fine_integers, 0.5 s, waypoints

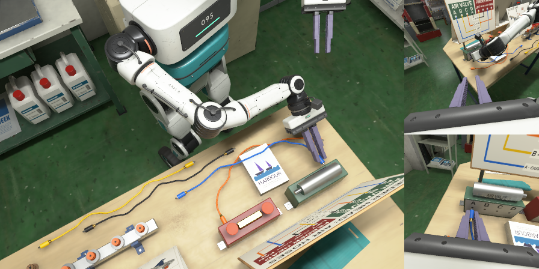R 615 31 51, 75 -21 -63, -27 -96 0, 12. L 402 266 199, 59 -59 -55, -71 -70 0, 24. Base. Camera 689 -481 1136, -34 25 -91, 70 71 -7
61516,3069,5081,27111,-3740,12972,1226,40188,26646,19889,22954,-9596,12384,2396,0,0,0

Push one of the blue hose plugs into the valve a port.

62758,2660,5153,27126,-3746,12967,48,40187,26646,19897,22951,-9595,12389,2396,0,-2,-3
